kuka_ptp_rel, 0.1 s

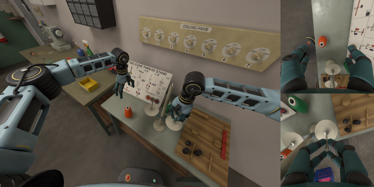R joints 90 52 -92 121 -90 90 27, 393 -165 236, -3 -1 -100, -75 -66 3, 1, tips 19 -9 131, 19 7 131, -19 5 130, -19 -7 130. L joints 95 28 -96 76 -85 87 17, 551 136 248, -1 0 -100, 86 -50 -1, 103, tips 19 60 131, 19 -59 131, -19 -59 132, -19 59 131. Torso joints 705. Base. Camera 133 6 676, 68 5 -73, 8 -100 0

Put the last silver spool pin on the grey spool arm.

R: PTP_REL {A1 0.06, A2 -0.28, A3 -0.18, A4 -0.59, A5 0.13, A6 -0.35, A7 9.04}
R: GRIP(0.0)
L: PTP_REL {A1 -0.05, A2 0.01, A3 -0.03, A4 0.03, A5 -0.03, A6 -0.07, A7 0.02}
L: GRIP(102.3)
